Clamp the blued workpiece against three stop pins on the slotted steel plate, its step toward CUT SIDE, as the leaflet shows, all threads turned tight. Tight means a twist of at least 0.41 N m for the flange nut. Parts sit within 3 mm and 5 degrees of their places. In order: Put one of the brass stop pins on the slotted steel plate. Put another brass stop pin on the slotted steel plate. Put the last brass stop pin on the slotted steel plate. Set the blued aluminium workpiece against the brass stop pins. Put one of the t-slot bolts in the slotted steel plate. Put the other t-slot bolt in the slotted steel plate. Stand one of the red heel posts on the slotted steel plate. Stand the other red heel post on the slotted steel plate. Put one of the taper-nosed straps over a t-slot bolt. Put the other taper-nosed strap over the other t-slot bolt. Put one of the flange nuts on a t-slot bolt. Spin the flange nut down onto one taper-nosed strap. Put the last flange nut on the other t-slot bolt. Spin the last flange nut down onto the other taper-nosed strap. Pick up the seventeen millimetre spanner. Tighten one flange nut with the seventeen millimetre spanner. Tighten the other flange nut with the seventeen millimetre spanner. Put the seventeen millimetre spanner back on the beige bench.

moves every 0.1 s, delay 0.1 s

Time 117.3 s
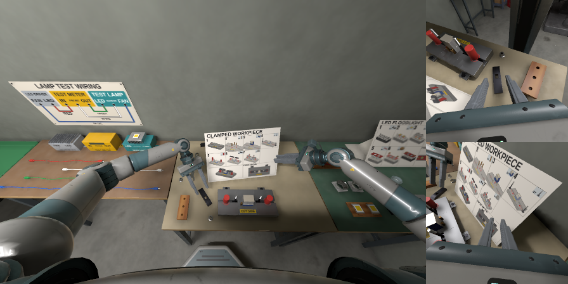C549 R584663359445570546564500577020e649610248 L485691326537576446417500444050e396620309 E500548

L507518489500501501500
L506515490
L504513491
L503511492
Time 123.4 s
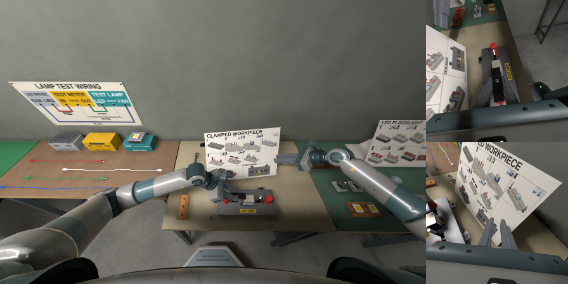C549 R584663360445570546564500577020e649610248 L527676315566575499498500400028e402638292 E500548

L499505499
L499504499500500500500
L499502499
L499501499
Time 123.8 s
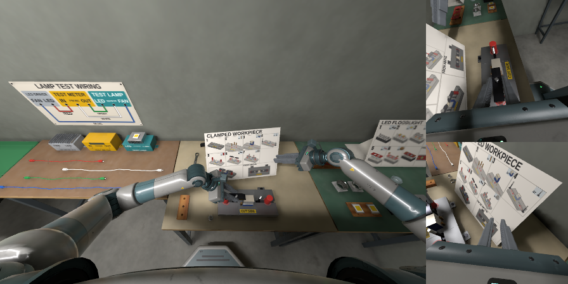C549 R584663360445570546564500577020e649610248 L527678315566575499498500400028e402638292 E500548

L499500499
hold
hold
L499500499500500500514
hold
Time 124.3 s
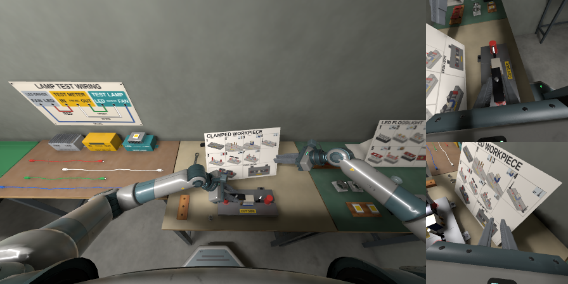C549 R584663360445570546564500577020e649610249 L527679315566575499498500400028e402639291 E500548

hold
hold
L495494499
L489484499
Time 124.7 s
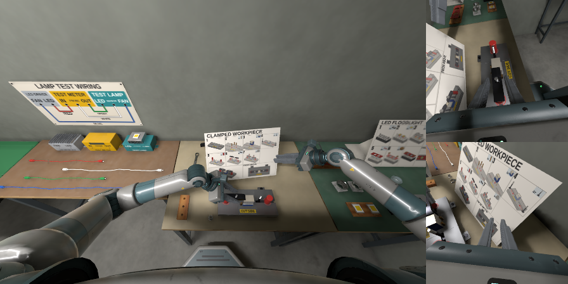C549 R584663360445570546564500577020e649610249 L527679315566576498498500400042e402639291 E500548

L481473501
L474464504500498500500
L465464512500496499500
L456469522500494498500
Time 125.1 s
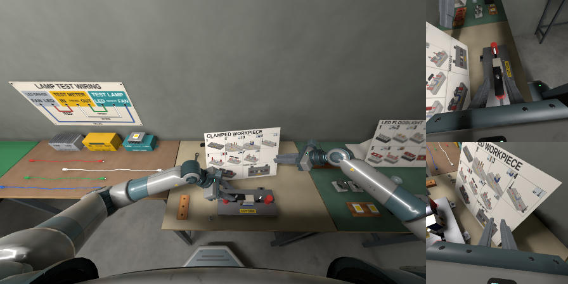C549 R583663360445570546564500577020e649610249 L521670316566575499499500400042e397636293 E500548

L448478531500492498500
L443486537500492497500
L441493540500492497500
L440498541501493498500
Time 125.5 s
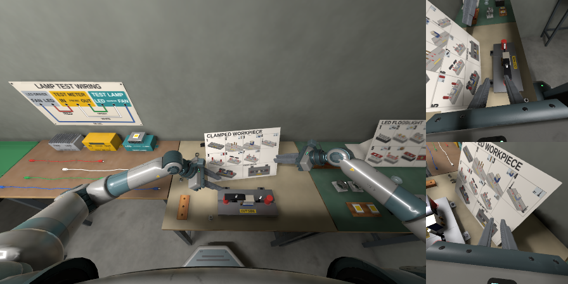C549 R584663360445570546564500577020e649610249 L505663326567574505508500400042e384628291 E500548

L440502542501493498500
L441504543501494499500
L441507544500494499508
L443509545500495499500
